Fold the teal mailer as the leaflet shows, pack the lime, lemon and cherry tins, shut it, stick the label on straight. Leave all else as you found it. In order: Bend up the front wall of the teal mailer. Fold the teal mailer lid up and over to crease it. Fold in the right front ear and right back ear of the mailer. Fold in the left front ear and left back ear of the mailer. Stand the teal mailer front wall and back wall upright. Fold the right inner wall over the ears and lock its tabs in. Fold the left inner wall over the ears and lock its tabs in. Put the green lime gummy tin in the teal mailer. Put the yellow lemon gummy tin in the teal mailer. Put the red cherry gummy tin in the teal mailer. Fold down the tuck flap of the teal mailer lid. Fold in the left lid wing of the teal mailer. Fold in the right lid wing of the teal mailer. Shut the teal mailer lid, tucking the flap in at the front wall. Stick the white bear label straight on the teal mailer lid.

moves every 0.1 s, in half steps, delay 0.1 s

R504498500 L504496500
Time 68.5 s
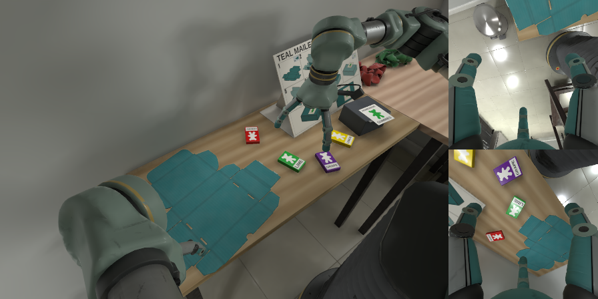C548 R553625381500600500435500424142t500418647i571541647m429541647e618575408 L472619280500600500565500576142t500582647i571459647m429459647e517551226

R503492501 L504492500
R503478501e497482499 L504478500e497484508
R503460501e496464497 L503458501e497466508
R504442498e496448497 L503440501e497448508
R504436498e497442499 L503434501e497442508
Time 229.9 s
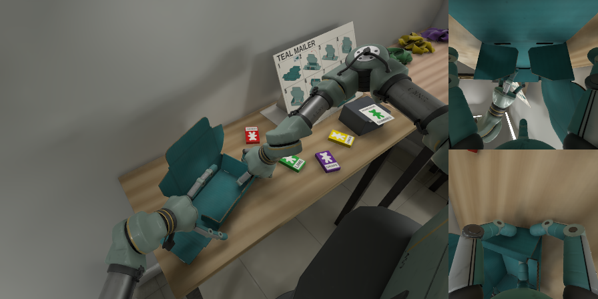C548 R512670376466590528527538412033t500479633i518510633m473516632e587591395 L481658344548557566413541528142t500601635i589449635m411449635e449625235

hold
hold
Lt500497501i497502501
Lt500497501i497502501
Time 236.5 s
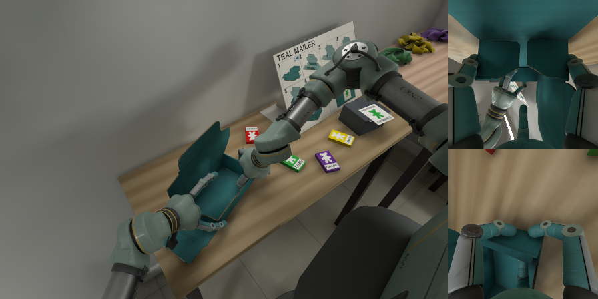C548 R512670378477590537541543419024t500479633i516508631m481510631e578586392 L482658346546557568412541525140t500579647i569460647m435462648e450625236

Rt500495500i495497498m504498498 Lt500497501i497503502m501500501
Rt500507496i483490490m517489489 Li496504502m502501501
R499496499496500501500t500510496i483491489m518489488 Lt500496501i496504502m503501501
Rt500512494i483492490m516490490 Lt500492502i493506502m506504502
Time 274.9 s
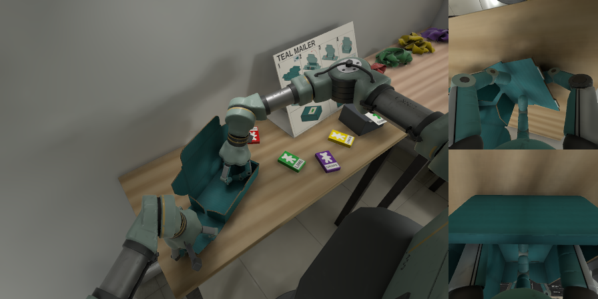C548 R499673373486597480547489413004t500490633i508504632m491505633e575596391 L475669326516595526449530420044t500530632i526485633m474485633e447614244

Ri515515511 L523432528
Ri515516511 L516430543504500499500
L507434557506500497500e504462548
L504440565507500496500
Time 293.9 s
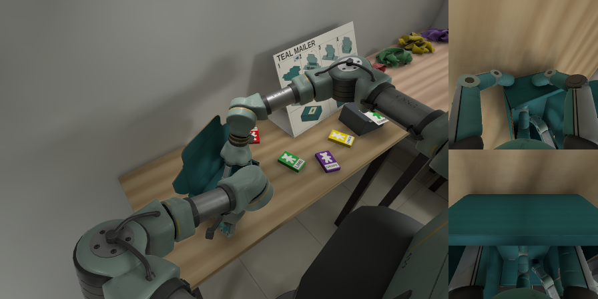C548 R500673373486597479547487413002t500492631i508504630m491505633e575595391 L488669340463590523407462498033t500525632i521487633m478489632e459594282

Rt500496503
Rt500496504i506504508 Lm505500499
Rt500495504 Lt500497500i497502500m503499499
Ri506504509 Lt500489500i490506500m501498500
Rt500494505i506505509 Lt500489500i490506500
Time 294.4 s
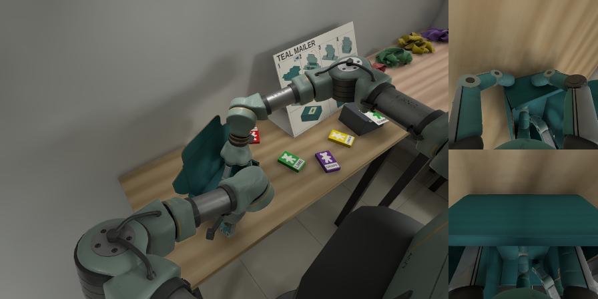C548 R501673372486597479547487413002t500492631i508504630m491505633e575595391 L488669340462590523408462498031t500523632i520488633m478489632e459594283

Lt500500498i497502497m505501498
Rt500494505i507506510 Lt500495493i490505489m518509489
Lt500488488i481509481m527514479
Rt500493505 Lt500484488i479509482m530516476
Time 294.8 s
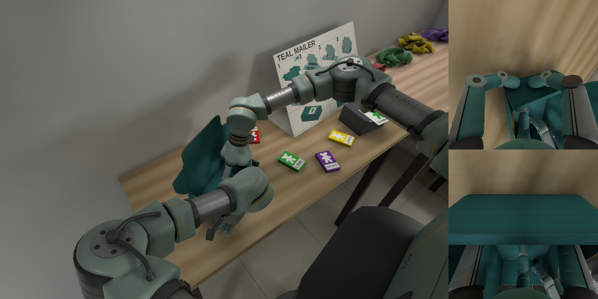C548 R501673372486597479547488413002t500491631i508504631m491505633e575595391 L488669339462590523408462498025t500518631i515493630m477488632e459594283

Ri508507509 Lt500482488i480505487m530516476
R500522494499498501500t500493505i508507509 L500494500t500486492i484502493m524513481
L500494500t500487493
Ri510505509 L499494499i484506487m522515482
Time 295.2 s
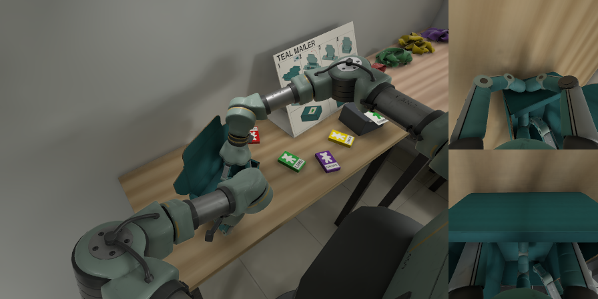C548 R500673372486597479548488413004t500489632i506506633m491505633e575595391 L487670339462590523408462498007t500510628i506500627m485492629e459594282

R506524495t500495505i511504508 L499496499i484506484m523515479
Ri512503508 L497498497t500490493i485505485m522514480
L497500497t500493495i488504489m519512484
Ri513503508 L499502499t500497498i492501493m514510488
Ri514502508 L499502499500500500500t500496497i493501494m514509489
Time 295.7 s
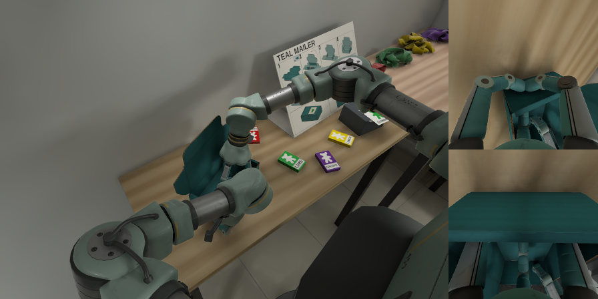C548 R500673372485597479548488413004t500489632i506507633m491505633e576595391 L487669339462590523408462498006t500510628i506500628m485492631e459594282

Lt500495497
Ri515502508 Lt500493495i490502491m517511486
Rt500496505i515501507 Lt500491493i487504488m519512483
Ri516501507 L499502499t500490493i486504487m520513482
hold
Ri516500507
Ri516500507
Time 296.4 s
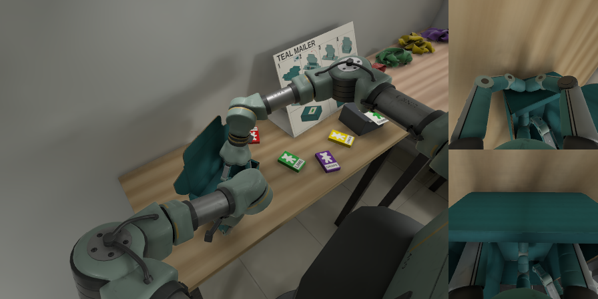C548 R500673372485597479548488413004t500490632i508507632m491505633e575595391 L487670339462590523408462498006t500510628i506500627m485492630e459594282

R507522496i517499507
R507514496
R507500496
R507482496
R506460497
R503438497i510501505
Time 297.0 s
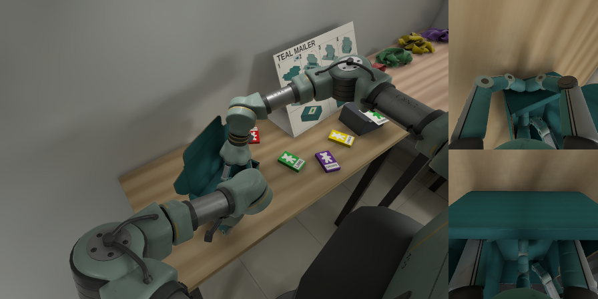C548 R500672372486597479548488413008t500488635i513504634m491505633e576595391 L487670339462590523408462498006t500510628i506500627m485492630e459594282

R502420496499502501500t500502498i502501502 L500502497
R498424489488512508500t500504496i490500496
R492438483476526515500i487500494
R487456477463538522500t500502498
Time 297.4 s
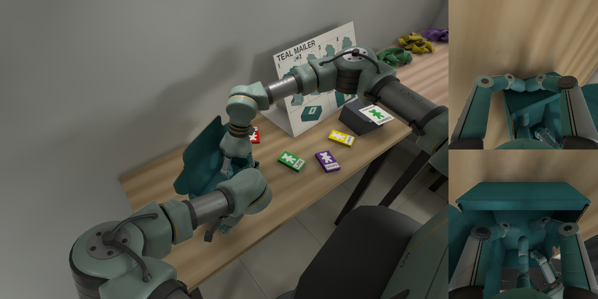C548 R500662372485596478547487413012t500488635i519505638m491505633e578589392 L487670339462590523408462498006t500510628i506500627m485492630e459594282

R484464474457544524500t500501499i495500497 Lt500490492m520513483
R484466474454546527500
R482466473457546527500
R476472465461540523500
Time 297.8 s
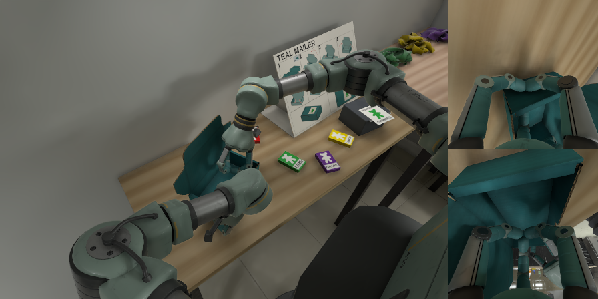C548 R497656368468587464530473409005t500490633i510505633m491505633e586594395 L487670339462590523408462498006t500510628i506500627m485492630e459594282

R466480455468532519500
R458490449480522514500
R454498445 Li487504488m519513484
R452502446
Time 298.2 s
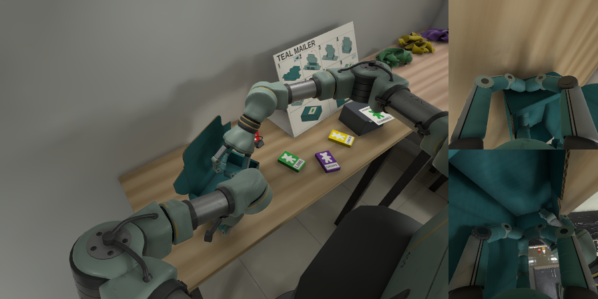C548 R492652362451575456516459410005t500490633i509505633m491505633e591601396 L487670339462590523408462498006t500510628i506500627m485492630e459594282

R453504448
R458506452500500500500
R462506456
R467506459
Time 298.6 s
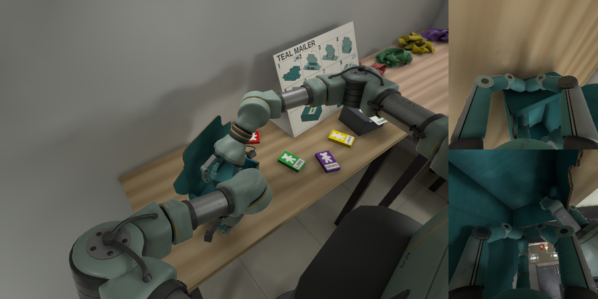C548 R486653355449574456515457411005t500490633i509505633m491505633e584603394 L487670339462590523408462498006t500510628i506500627m485492630e459594282

R470506462
R473506460
R476504462 Lm518513485
R483502470
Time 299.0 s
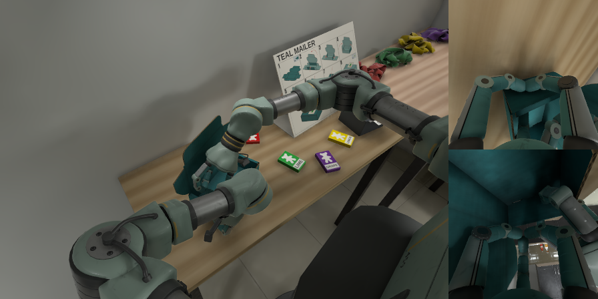C548 R480654349449574456515457411005t500490633i509505633m491505633e578604391 L487670339462590523408462498006t500510628i506500627m485492630e459594282

R491500481
hold
hold
hold
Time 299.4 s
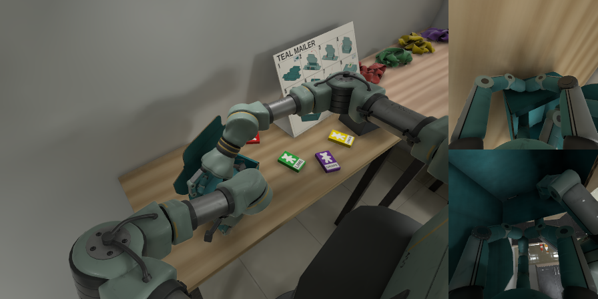C548 R477655345449574456515457411005t500490633i509505633m491505633e575604390 L487670339462590523408462498006t500510628i506500627m485492630e459594282

R500500494
R497502491
R497508491
R499512493
R500518494
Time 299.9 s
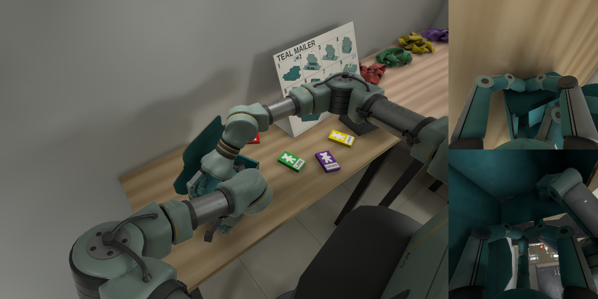C548 R477656344449574456515457411005t500490633i509505633m491505633e575605390 L487670339462590523408462498006t500510628i506500627m485492630e459594282

R502520496
R500522497 L500504497
R502524496 L500506497t500489491m518513486
R502530496t500498502i500499500 L500508497
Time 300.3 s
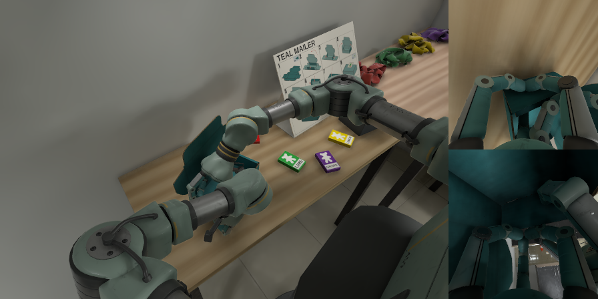C548 R477658344448574456515458411003t500492631i508507633m491505633e575606390 L487670339462590523408462498006t500510628i506500627m485492630e459594282

R502532496
R500534494t500496504 L500510497
R500534494t500495505 Lt500490494
R500534494t500494506i506494502
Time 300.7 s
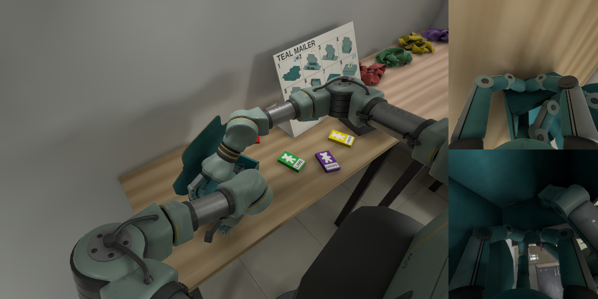C548 R477659345448574456515457411003t500493629i504510631m491505633e575607389 L487670339462590523408462498006t500511628i506500627m485492631e459595281

Rt500493507i507493503 Lm521511483
Rt500492507i508492503 Lm521511482
Rt500491508i509491503 Lt500489493i486504487m522511481
Rt500490509i509490504 Li485505486m522512480
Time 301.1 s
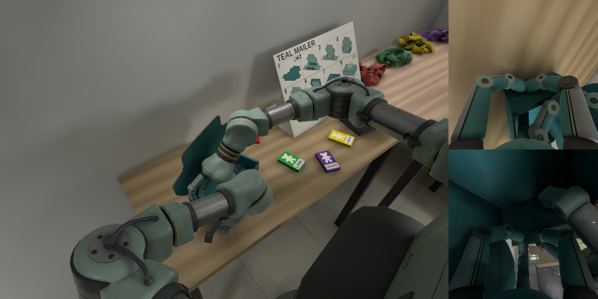C548 R477659345449574456515457411003t500494629i504510631m491505633e574608389 L487670338462590523408462498007t500511627i506500627m485492631e458595281

Rt500489509i510489504 Lt500488493m523512480
Rt500488510i511489504 Lt500488492
Rt500488510i512488503 Lm523512479
R497530494t500487511
R497518494i513487503 L501504499
R499504496t500486512i514487503 L501500499
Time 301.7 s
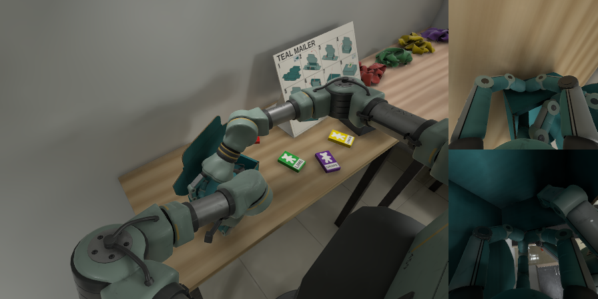C548 R477659345449574456514457411003t500493630i504509632m490505633e574608389 L487670338462590523408462497006t500511627i506500627m485492631e458595281

R499490496t500485512i514487503 L501496499m523512480
R500480500i514488502 L501494499
R504480507 Lt500489493
R512480519 Lt500491494i487504488m521512482
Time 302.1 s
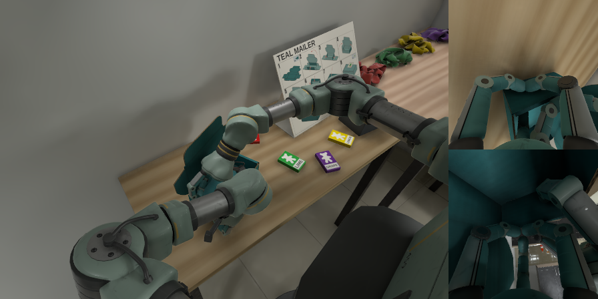C548 R477657345449574456514457411008t500487636i512500633m491505633e575606390 L487670339462590523408462498006t500510627i506500627m485492631e459595281

R524478535t500494503i498504500 Lt500494497i491502493m517510487
R540476548t500505496i492508499 Lt500496498i493501494m515509489
R562474563t500510492i491508498 L499496493500502500500
R587472572t500509493i494505498 L495496489500504500500m514508489
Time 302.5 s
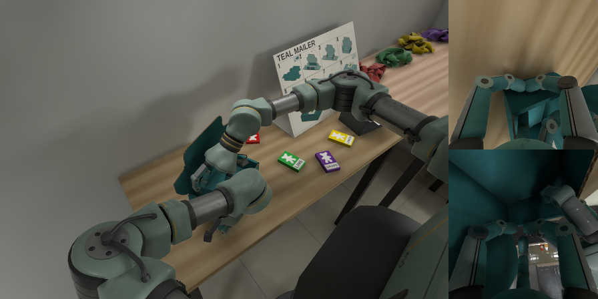C548 R481654350449574456515457411012t500482638i513501634m491505633e578604391 L487669339462590523408462498006t500510628i506500627m485492631e459594282

R614464577t500505496 L485496481500508500500
R636458575e633470531 L480498475500510500500
R649458568 L474498470500514500500
R651460561 L471498467500514500500t500492497i490503493m517510487e472492452
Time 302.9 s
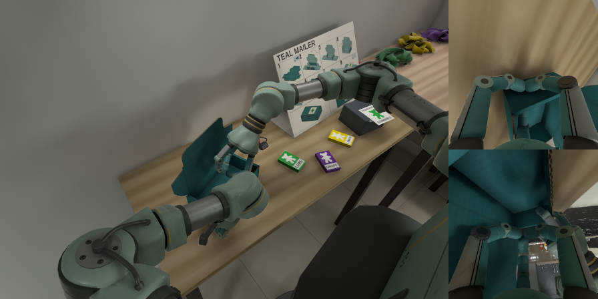C548 R498649363448574456515458411005t500489633i509505632m491505633e595601397 L484669336463590524408462502006t500510628i506499627m485492631e457594279

R644468559 L469498464500516500500
R628472560 L470498465500514500500
R591482547 L473498468500512500500
R552488526 L478498474500510500500t500494497i491503494m516511488
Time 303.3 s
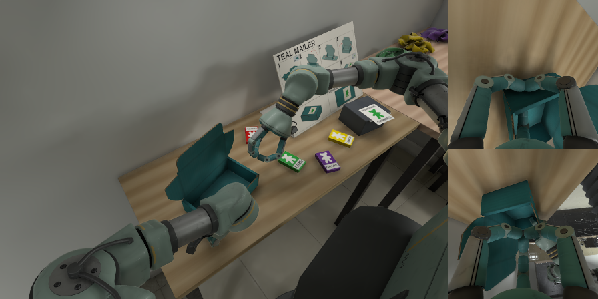C548 R520644373448574457515458411005t500489633i509505632m491505633e618598398 L480669331465590527408462509006t500509629i506499628m485491632e452593271

L486498483t500495497m515511489
L490498490500504500500i492502494m515510489
Lt500496498i493501495m514509490
Lm513509491
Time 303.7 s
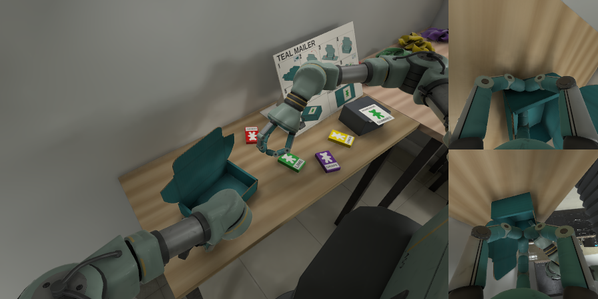C548 R524643375449574456515457411005t500489633i509505632m491505633e625597397 L478669329467590528408462512006t500509629i506499628m486491632e450592266

Li494501496
R500498497 Lt500497498m512508491
Li495500496
Li495500497m511508492
hold
hold
L502496496
R499498496
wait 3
Lt500498499i496500498m509506494
